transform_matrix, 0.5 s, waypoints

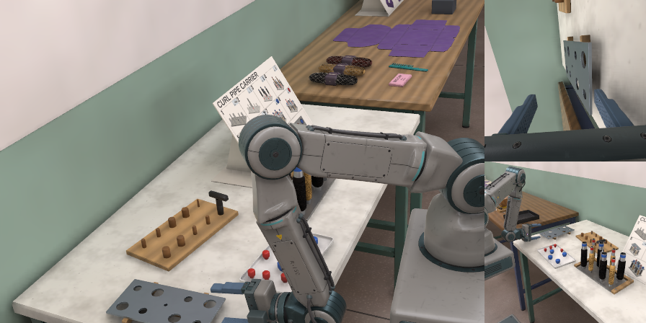R 516 170 64, 99 -5 -16, -16 1 -99, 78. Base. Camera 62 1058 906, 35 -82 -46, -94 -34 -10
matrix: -0.049 -0.158 0.986 0.516 -0.999 0.010 -0.048 0.170 -0.002 -0.987 -0.159 0.064; gripper: 0.078
base: 0.000 0.000 0.000

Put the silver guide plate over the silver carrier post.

matrix: -0.059 -0.159 0.985 0.542 -0.998 0.011 -0.058 0.164 -0.002 -0.987 -0.160 0.051
